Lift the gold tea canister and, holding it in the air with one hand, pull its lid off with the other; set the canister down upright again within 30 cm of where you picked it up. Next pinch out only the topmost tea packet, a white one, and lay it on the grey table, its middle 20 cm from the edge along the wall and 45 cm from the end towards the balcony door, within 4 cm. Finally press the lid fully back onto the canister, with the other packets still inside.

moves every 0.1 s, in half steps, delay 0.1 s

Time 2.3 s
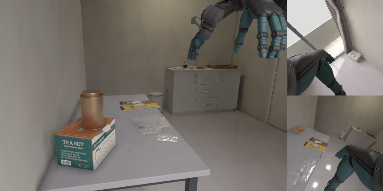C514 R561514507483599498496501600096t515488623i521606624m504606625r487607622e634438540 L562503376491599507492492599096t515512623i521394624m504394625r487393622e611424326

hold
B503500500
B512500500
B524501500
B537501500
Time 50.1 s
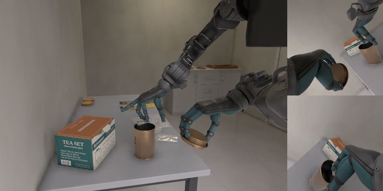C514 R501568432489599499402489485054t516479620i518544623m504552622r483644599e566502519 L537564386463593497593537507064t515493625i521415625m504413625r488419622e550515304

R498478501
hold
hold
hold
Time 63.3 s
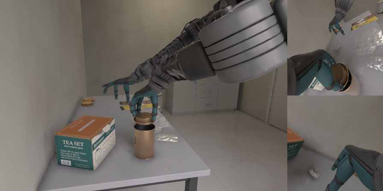C514 R461567505466594504407466511089t516479620i518546624m504620623r483645598e568478529 L499567433495600499574503433064t515493624i521415625m504414625r488419622e534500329

L499508503488500490500e509516522
L500510504486502487500e512520527
L498510501485502488500e513520529
L498510501488500490500e511518526
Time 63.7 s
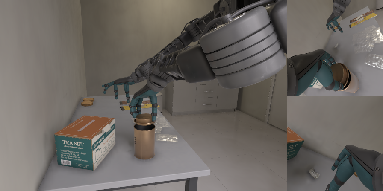C514 R461567505466594504407466511089t516479620i518546624m504620623r483645598e568478529 L499568434501600492574494433064t515493624i521415625m504414625r488419622e536502332

L498512501493500495500e512516519
L498514501496500497500e512516510
L499516498e511518508
L496512502
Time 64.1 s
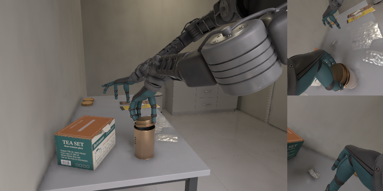C514 R461567505466594504407466511089t516479620i518546624m504620623r483645598e568478529 L499570434506599486573486433064t515493624i521415625m504414625r488419622e539506337

L494506506
L494502506502500504500
L497502504506500506500
L500504500506500508500
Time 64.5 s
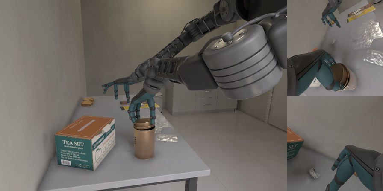C514 R461567505466594504407466511089t516479620i518546624m504620623r483645598e568478529 L498573434506599486573486433064t515493624i521415625m504414625r488419622e539508338

L502504499506500508500
L501502497506500508500
L502502499508500507500
L502504499508500507500
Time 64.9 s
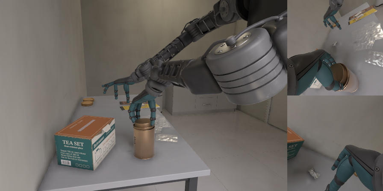C514 R461567505466594504407466511089t516479620i518546624m504620623r483645598e568478529 L498573434500600491574494433064t515493624i521415625m504414625r488419622e540509335

L500504500506500508500e514520488
L499504498
L500506500502498504500e515518499
L498504501e512512501
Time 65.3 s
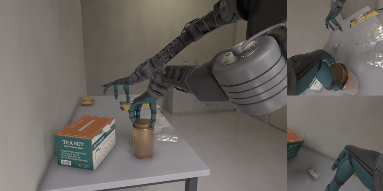C514 R461567505466594504407466511089t516479620i518546624m504620623r483645598e568478529 L498574434495600495574500433064t515493624i521415625m504414625r488419622e542513332

L500504500500500500500e505506502
hold
hold
L499510498
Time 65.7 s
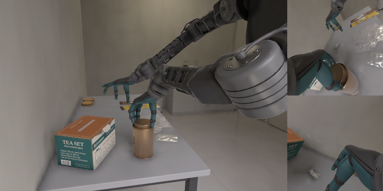C514 R461567505466594504407466511089t516479620i518546624m504620623r483645598e568478529 L498574435494600496574502433064t515494624i521415625m504414625r488419622e544514333

L499516498
L501522497
R500500500 L501528497
L501534497t505444483i500530494m500517497r500508499
L502536495
L503528494
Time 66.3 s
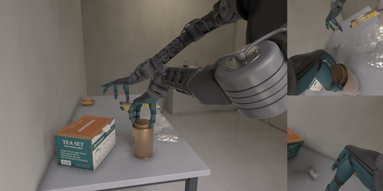C514 R460567505466594504407466511089t516479620i518546624m504620623r483645598e568478529 L498575435494600496574502433064t514495624i520417625m504415625r488420621e544514333

L503518494r501505500
L503508494
L502500495
L503492496i499530494r501508499
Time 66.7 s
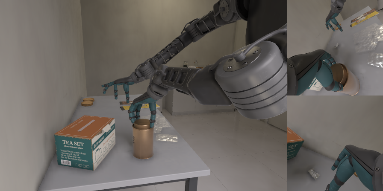C514 R460567505466594504407466511089t516479620i518546624m504620623r483645598e568478529 L498575435494600496574502433064t514494624i521416625m503415625r487420622e544515333

L501488497
L500488500
Lr501506499
hold
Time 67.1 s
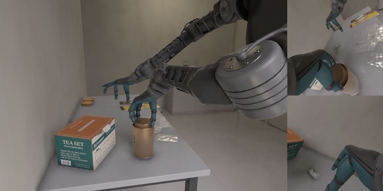C514 R461567505466594504407466511089t516479620i518546624m504620623r483645598e568478529 L498573434495600496574501433064t515495624i521416625m504415625r487420622e544514332

hold
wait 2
L498502501
L498506501
L501508502
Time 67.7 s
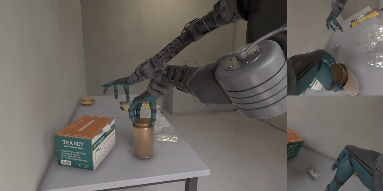C514 R461567505466594504407466511089t516479620i518546624m504620623r483645598e568478529 L498573434495600496574501433064t515495624i521416625m504415625r487420622e544514332

L503508501
hold
hold
hold
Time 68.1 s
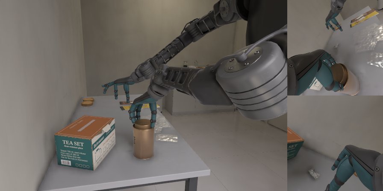C514 R461567505466594504407466511089t516479620i518546624m504620623r483645598e568478529 L498574435495600496574501433064t515495624i521416625m504415625r487420622e544515333

Lt501470497i499516499m501509499r500503500
Lt500499500i500501500m500501500r500501500
Lt500502500i500498500m500498500r500498500
Lt500503499i500496500m500496500r500495500
Lt500510499i500490500m500489500r500488500
Lt500519497i500481499m500481500r500480500
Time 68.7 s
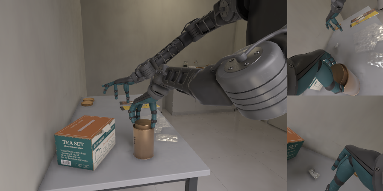C514 R461567505466594504407466511089t516479620i518546624m504620623r483645598e568478529 L498574435495600496574501433070t515498624i521414625m504412625r487418622e544515333

Lt500515498r501482500
Lt500506499i500491498
Lt500499501r500494499
hold
